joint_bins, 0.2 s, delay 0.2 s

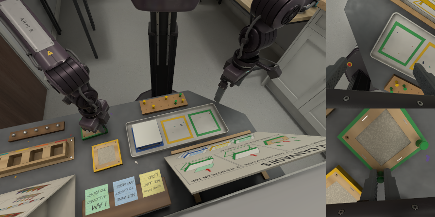R joints 85 44 -118 92 -59 -4 -118, 469 -244 833, 0 0 -100, -96 27 0, 10. L joints 98 58 -107 122 -79 -2 13, 391 226 971, 0 0 -100, 64 -77 0, 110. Torso joints 794. Base. Camera 772 -25 1415, -56 3 -83, 2 100 2

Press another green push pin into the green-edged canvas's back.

126 125 128 123 128 129 127 1 128 128 128 127 128 128 128 255 128 128 128 128
